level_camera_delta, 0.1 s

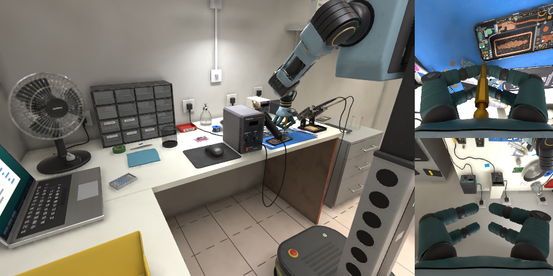R 575 46 1219, -26 82 51, -89 0 -46, 13, tips 19 -15 109, 19 15 109, -19 15 109, -19 -14 109. L 418 425 1123, 0 100 0, -94 0 -33, 4, tips 19 10 109, 19 -11 109, -19 -6 107, -19 6 107. Base. Camera 1214, -1 39 92, 100 2 0

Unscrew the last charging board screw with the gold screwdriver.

R500500500t500500500i500500501m500500500r500499501 L499502499500501500496t500499500i500501500m500501500r500499500 B500500500
